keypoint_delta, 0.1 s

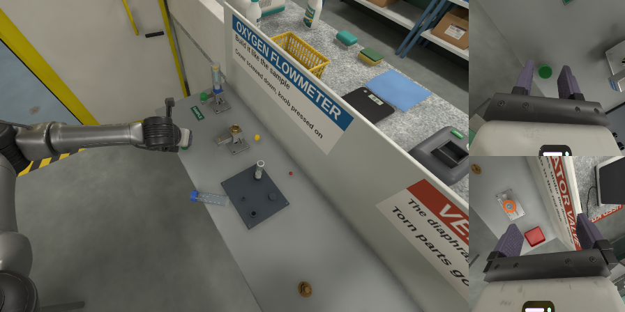R 412 266 -157, 18 88 43, 90 -33 30, 94. L -179 581 418, 9 86 51, 99 0 -17, 44. Base. Head 30 59. Camera 633, 0 86 51, 100 0 0

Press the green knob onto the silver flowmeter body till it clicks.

R500500500 L502514504498500501498500499 B500500500
